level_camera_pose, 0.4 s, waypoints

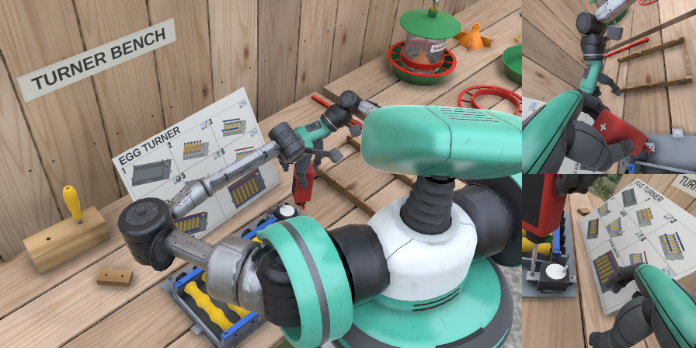R 119 1023 1091, -16 97 -16, -96 -19 -18, 69, tips 15 5 124, 24 89 126, 6 88 125, -10 41 66, -21 39 60. L 105 913 940, 0 100 3, -30 3 -95, 32, tips 33 -21 123, 20 -71 125, 5 -64 124, -10 -43 56, -22 -42 51. Base. Camera 1123, 1 70 72, 100 -1 0
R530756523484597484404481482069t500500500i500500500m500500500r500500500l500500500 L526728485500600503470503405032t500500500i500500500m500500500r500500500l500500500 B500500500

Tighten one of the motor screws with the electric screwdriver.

R530756523483597484404481482069 L527729485500600502468502405017t481453478i500526491m500513494
